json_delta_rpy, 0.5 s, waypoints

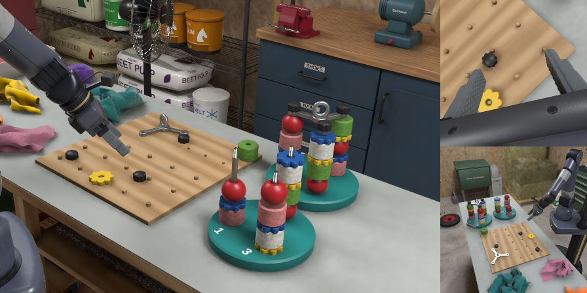R 396 169 155, 60 -9 -79, -13 -99 1, 75. Base. Camera 49 -909 719, 43 78 -45, 88 -47 4

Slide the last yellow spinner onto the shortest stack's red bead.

{"arm": {"position": {"x": -64.1, "y": 106.8, "z": -63.0}, "rotation": {"roll": 0.5, "pitch": 0.1, "yaw": -13.3}}, "base": {"forward": -0.1, "left": 0.1, "turn_left": 0.0}}
